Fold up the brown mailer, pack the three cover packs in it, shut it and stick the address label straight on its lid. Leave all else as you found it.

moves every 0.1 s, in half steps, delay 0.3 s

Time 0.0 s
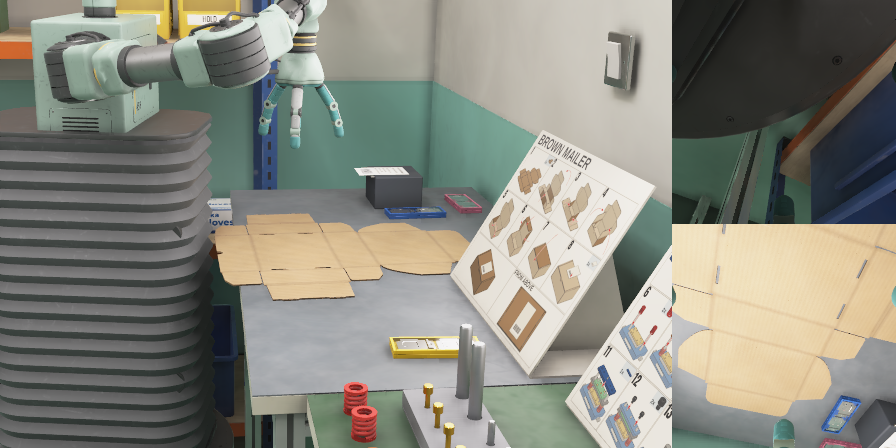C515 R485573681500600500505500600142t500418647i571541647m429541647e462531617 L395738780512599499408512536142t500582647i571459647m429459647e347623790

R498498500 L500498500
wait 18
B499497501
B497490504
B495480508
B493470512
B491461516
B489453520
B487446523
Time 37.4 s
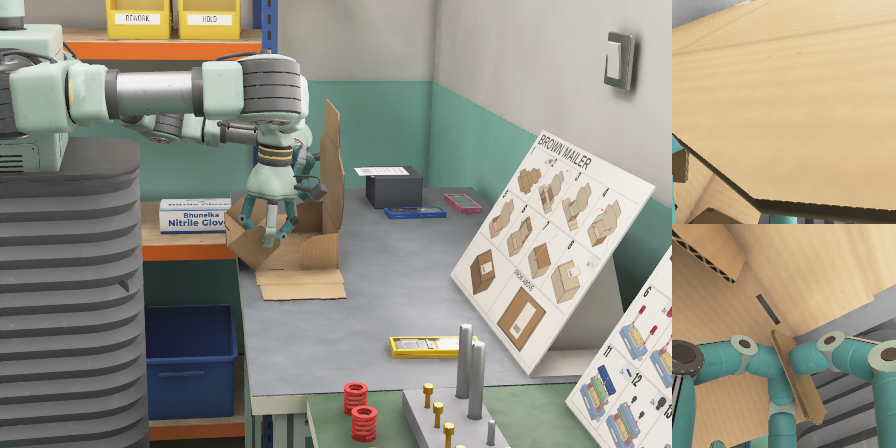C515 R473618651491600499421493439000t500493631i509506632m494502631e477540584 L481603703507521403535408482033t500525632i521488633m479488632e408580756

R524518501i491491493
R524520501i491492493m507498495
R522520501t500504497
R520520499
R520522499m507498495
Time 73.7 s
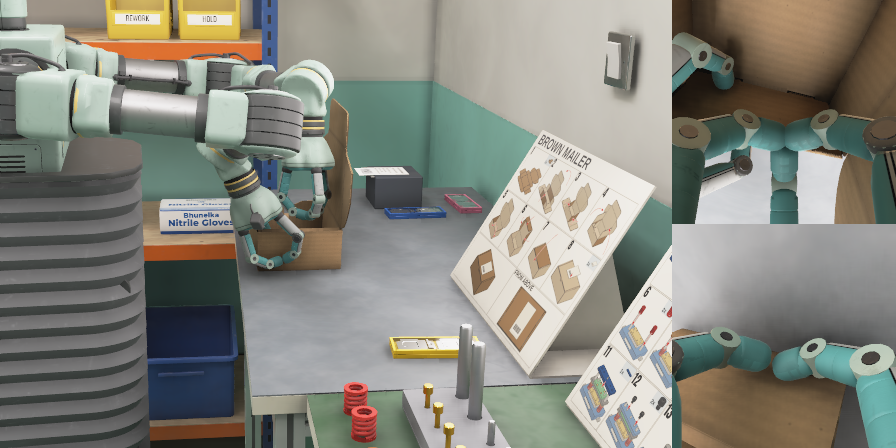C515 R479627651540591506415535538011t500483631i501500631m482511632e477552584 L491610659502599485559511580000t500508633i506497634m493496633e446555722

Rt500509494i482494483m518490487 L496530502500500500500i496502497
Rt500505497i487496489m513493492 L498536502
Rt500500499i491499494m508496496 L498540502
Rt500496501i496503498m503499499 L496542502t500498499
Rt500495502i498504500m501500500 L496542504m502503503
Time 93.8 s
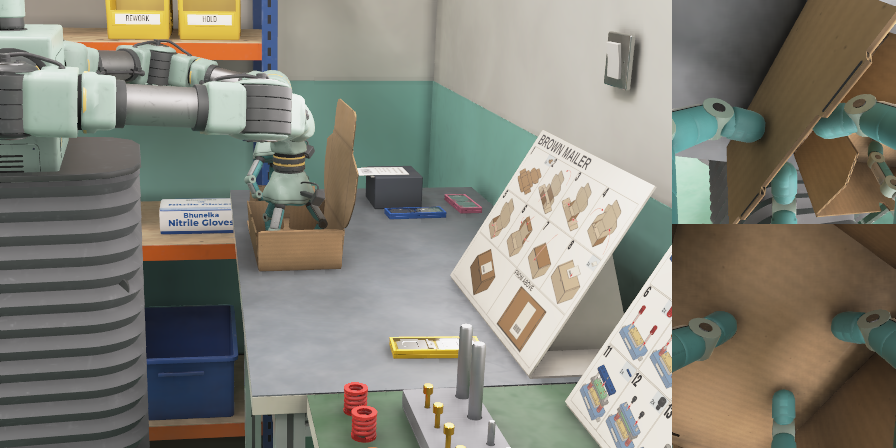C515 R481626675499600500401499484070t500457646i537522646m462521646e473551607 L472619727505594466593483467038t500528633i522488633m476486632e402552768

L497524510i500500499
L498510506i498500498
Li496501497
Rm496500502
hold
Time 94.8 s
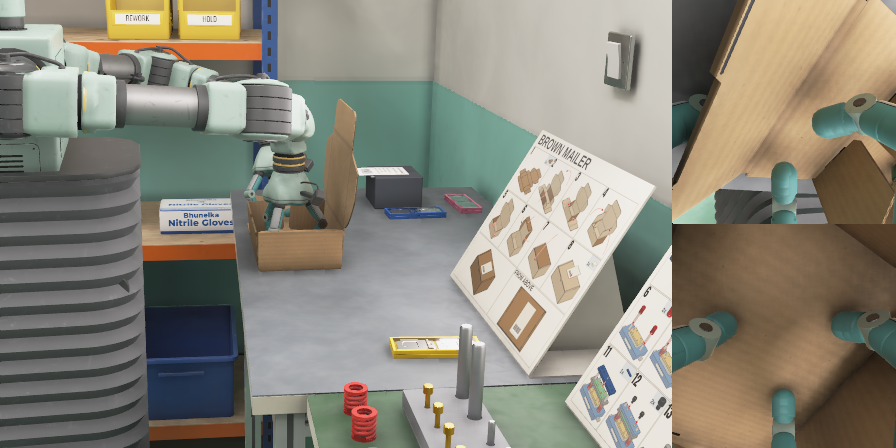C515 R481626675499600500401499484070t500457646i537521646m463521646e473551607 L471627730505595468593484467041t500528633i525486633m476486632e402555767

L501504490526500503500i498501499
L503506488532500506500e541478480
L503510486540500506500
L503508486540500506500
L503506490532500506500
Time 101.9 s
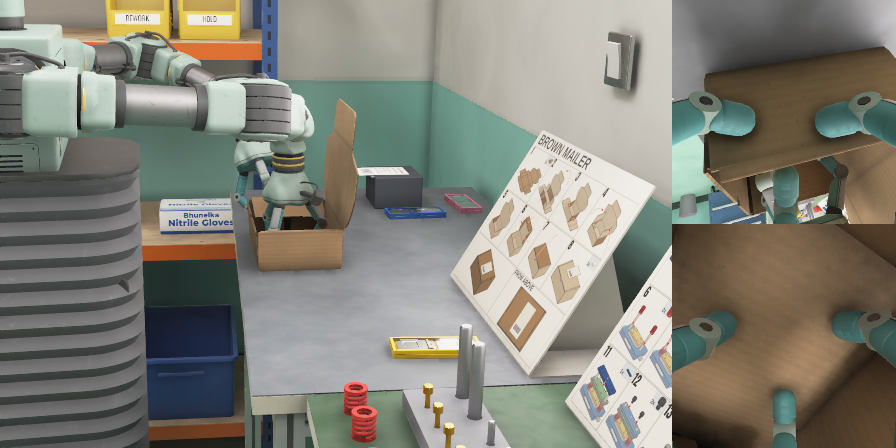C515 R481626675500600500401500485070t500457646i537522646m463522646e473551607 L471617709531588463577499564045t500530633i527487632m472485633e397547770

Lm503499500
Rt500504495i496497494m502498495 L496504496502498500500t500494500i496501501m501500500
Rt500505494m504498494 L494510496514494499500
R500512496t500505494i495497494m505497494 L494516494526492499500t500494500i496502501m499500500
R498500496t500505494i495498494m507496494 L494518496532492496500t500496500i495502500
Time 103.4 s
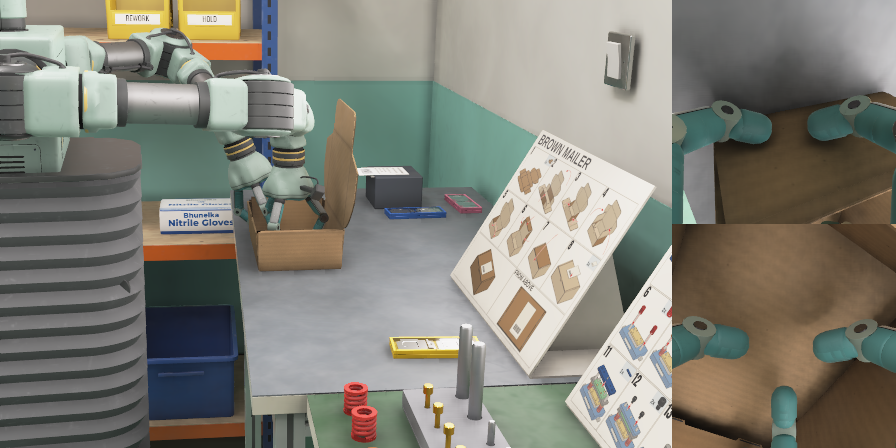C515 R481623675500600500401500484042t500468633i524514633m476514633e473549607 L470625711538593502571470564035t500525633i516492633m470484633e410545763

Rt500506500i495498500m505498500 L496506500i494502499
Ri495498500m505497500 Li493502499
Rt500505500i495498500m505497500 L498504500
Rt500504500i496497500m505497500 Li493501499
Rt500505500i496497500m505497500 Lt500495498i491502494m511504497
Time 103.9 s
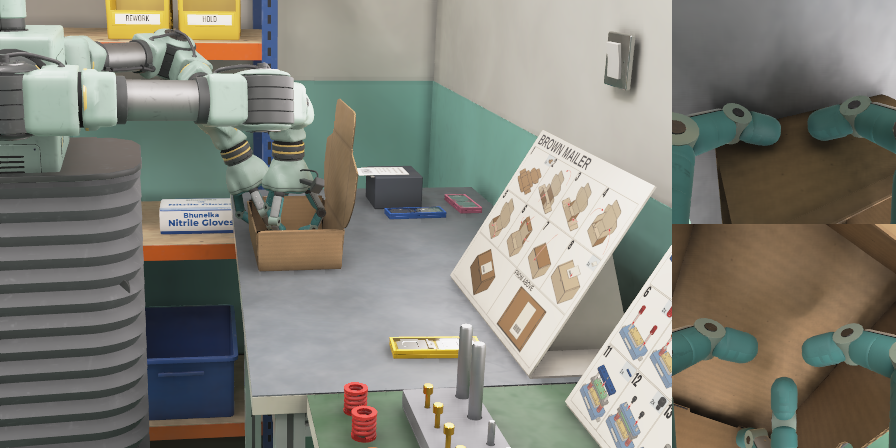C515 R481621675500600500401500484028t500474633i518510633m483510633e473547606 L470626711541591506570465562033t500525633i511496634m468484633e411545763

Rt500505500i496497500m505497500 Lt500487493i483507485m521510490
Rt500505500i495497500m505497500 Lt500482489i476511475m529514482
Rt500505500i495497500m505497500 Lt500486491i477509476m528513482
R498492498500502500500t500505499i495497499m505497499 Lt500490496i480506484m523510486
R500462504506522498500t500505499i495497499 Lt500493498i484504489m515507491
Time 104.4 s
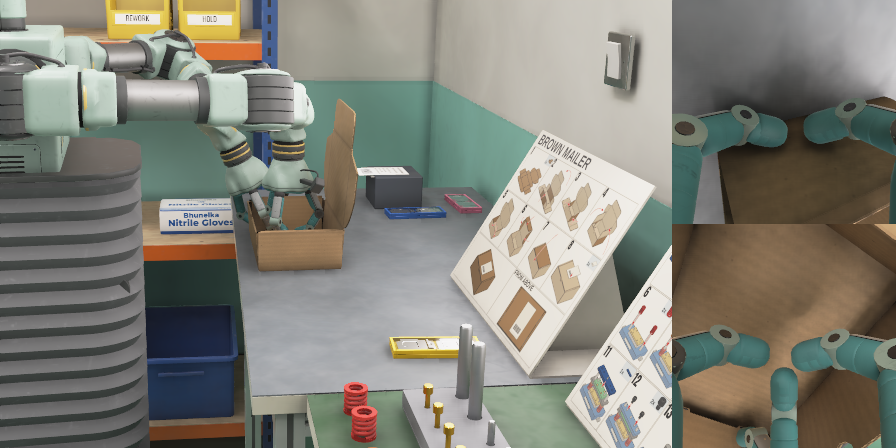C515 R481621675500600500401500484013t500482633i512507633m490506633e473547606 L470627711540591506570465562025t500520630i508499633m470486633e411546763

R501428512510544499500t500505499 Lt500497500i488502494m507504497
R504420528514560501500t500505500 Lt500502501i493499497m502501499
R506432546514566505500t500505500 Lt500506503i498496501m497498501
R508460567514568509500t500505500i497499499 Li499495501
R510482583511568511500t500502499i496498498m504498498
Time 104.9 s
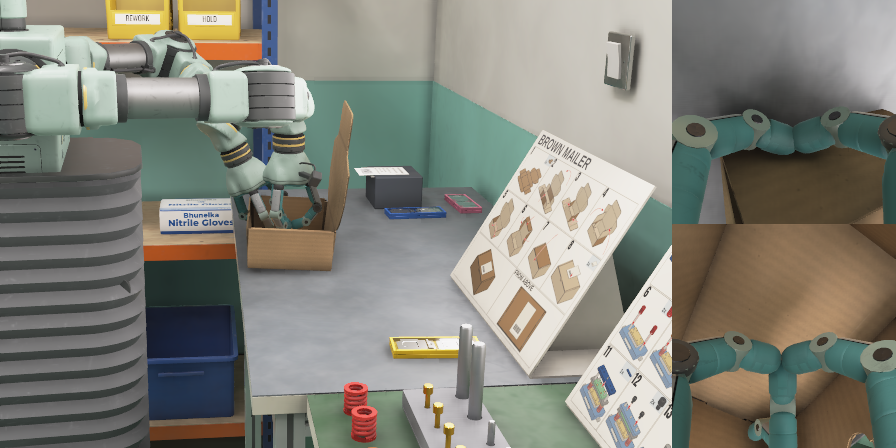C515 R481615676501600503400501496001t500489632i507503634m494502634e474544605 L470627711540591506570465562010t500513629i503503629m482490630e412546763

R509498589509560511500t500502497i494497496m506497496 Lt500495498i491502494m508505496
R507504591510548509500t500502497 Lt500488492i483507484m518511488
R501508584508532506500t500503498 Lt500484489i479510478m522514483
R496512576 Lt500490493i483507482m519510486
R495508552502506500500 Lt500492496i485505489m515507491
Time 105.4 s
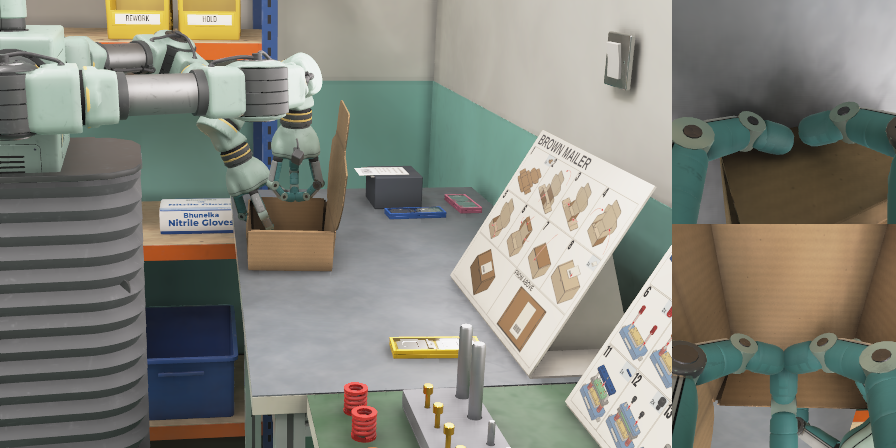C515 R483607692498599512411493546000t500492633i507504634m494503634e470544616 L470627711540591506570465562015t500518631i503500631m478487631e411546763

Lt500496499i490502494m511504495
Lt500501501i495499498m505501498
Lt500505502i500496501m500498500
Li500496501m500499500
hold
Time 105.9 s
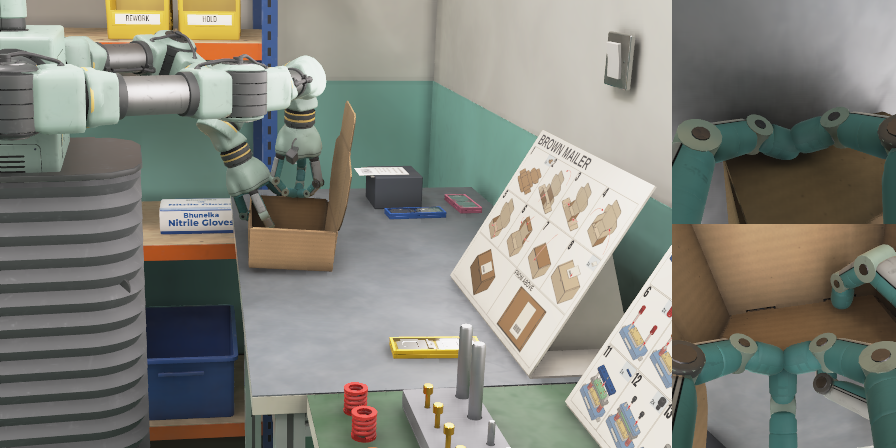C515 R484609707497599515419489558000t500492633i507504634m494503634e461547632 L470627711540591506570465562009t500513629i500502629m481491631e412546762

Lt500495497i491502494m509505495
Lt500487492i483508484m518511487
Lt500484489i479510477m523513482
Lt500489493i483508483m519510486
Rt500502498 Lt500493496i487504489m515507491
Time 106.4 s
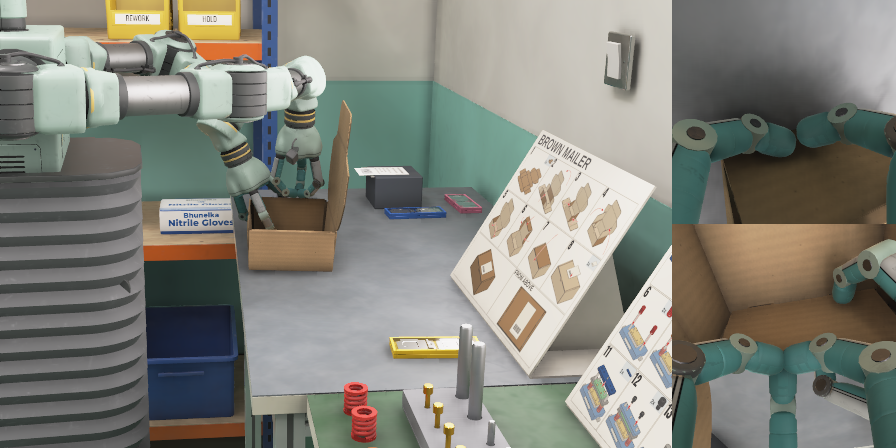C515 R484609707498599515419489558000t500492633i507504634m494503634e461547631 L470627711540591506570465562012t500517630i501500630m480488632e412546763

Rm505498496 Lt500497499i491501494m510504495
Lt500502501i496498499m504501499
Lt500505502i500495501m500499500
Li500496501
Lt500502501i499497500m502501499
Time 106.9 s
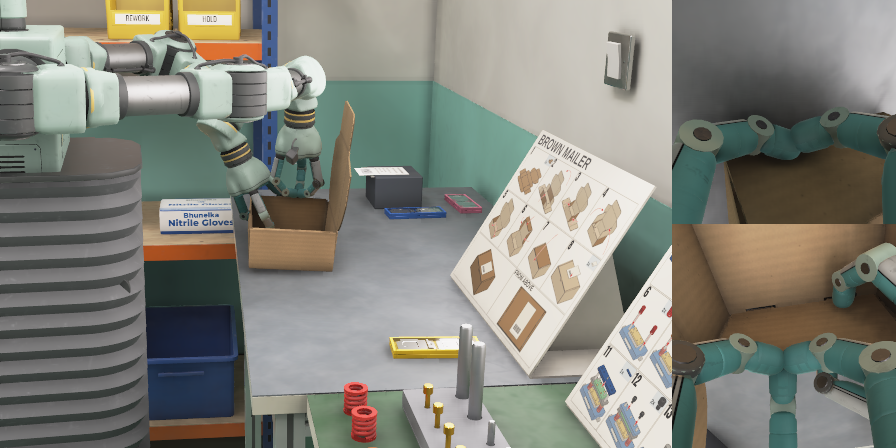C515 R484609707498599515419489558000t500492633i507503634m494503634e461547631 L470627711540591506570465562009t500514630i499502629m482490631e412546763

Lt500492496i489504491m512507493
Lt500485490i482509481m520512485
Lt500484489i480510478m522513482
Lt500489492i482507482m520510485
Lt500493495i486504488m516507490
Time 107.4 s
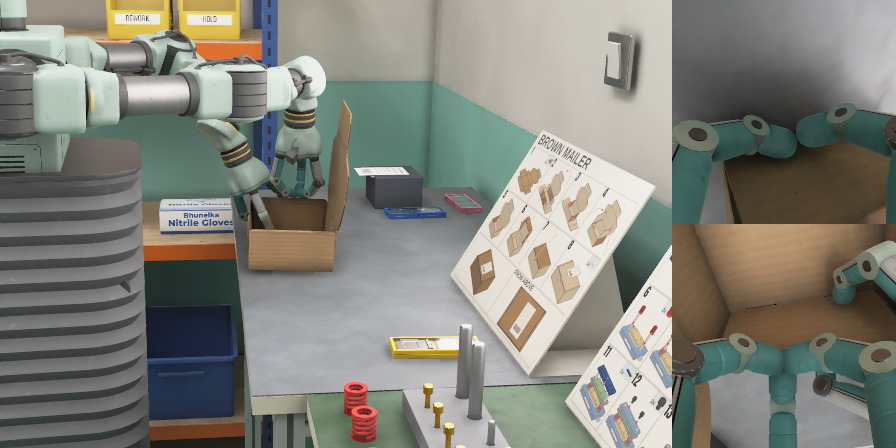C515 R484609707498599515419489558000t500492633i506503634m494503634e461547631 L470627711540591506570465562009t500514630i499502630m481490631e412546763

Lt500498498i491501493m511505494
Lt500502500i496497498m505502498
Lt500505502i500495501m501499500
hold
Lt500502501i498497500m502501499
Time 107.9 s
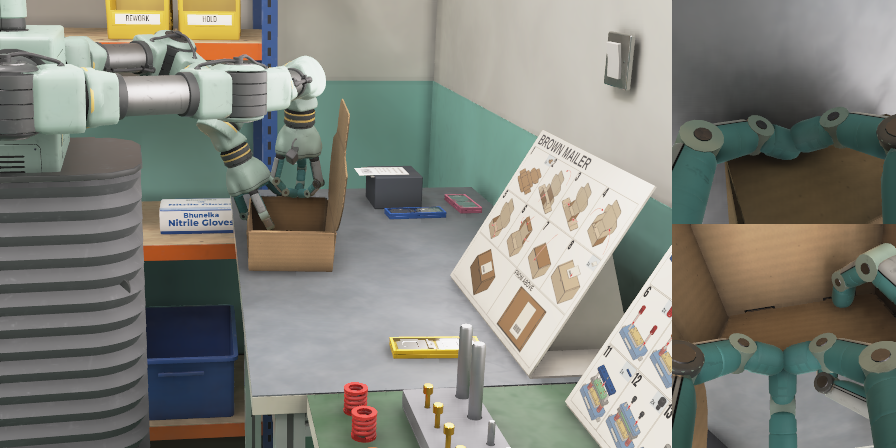C515 R484609707498599515419489558000t500492633i506503634m494503634e461547631 L470627711540591506570465562009t500513630i499503629m481491631e412546763

Lt500492495i489504490m512508492
Lt500485490i481509481m520513485
Lt500484489i479510478m522513482
Lt500489493i482506483m520510486
Lt500493495i486503488m515507490
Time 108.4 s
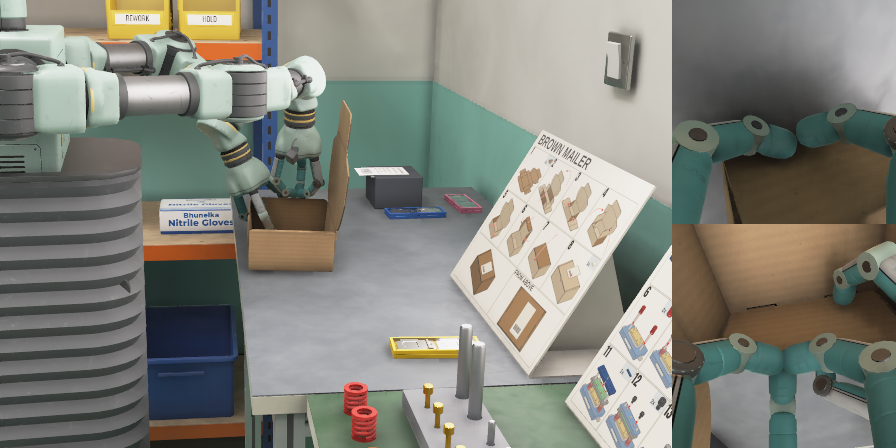C515 R484609707498599515419489558000t500492633i506503634m494503634e461547631 L470627711540591506570465562010t500516630i500501630m481489631e412546763

Lt500498498i491500493m511504494
Lt500502500i496497498m505501498
Lt500505502i500494501m501499500
hold
Lt500502501i498496500m502501499
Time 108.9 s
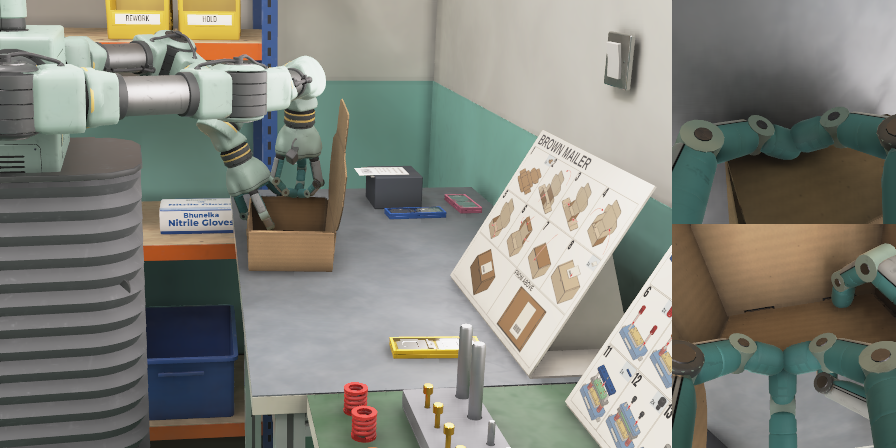C515 R484609707498599515419489558000t500492633i506503634m494503634e461547631 L470627711540591506570465562009t500514630i499503629m481491631e412546763

Lt500492495i489504490m512508492
Lt500485490i481509481m520513484
Ri495497496 Lt500484489i479510477m522513481
Lt500490493i482506482m520510485
Lt500494496i486503488m515508490
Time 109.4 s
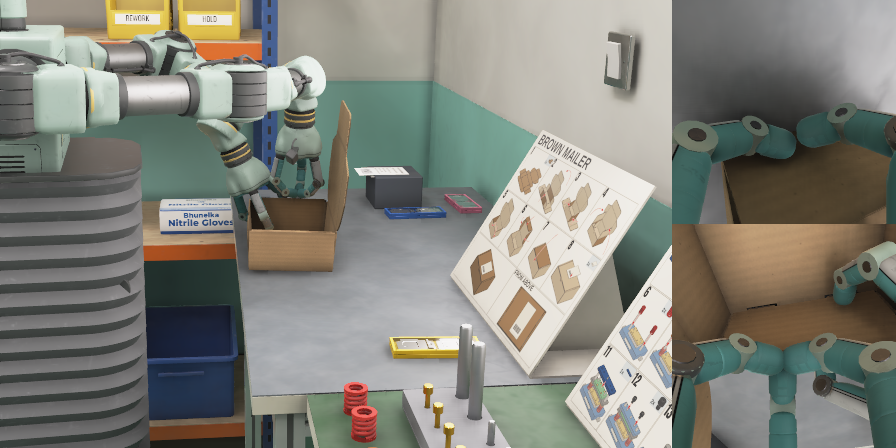C515 R484609707498599515419489558000t500492633i506503634m494503634e461547631 L470627711540591506570465562009t500514629i500502629m482490631e412546763

Ri495497497 Lt500499499i491501493m510505494
Lt500503501i496497498m505502498
Lt500506503i500495501m501499500
hold
Lt500501500i496497498m504502498
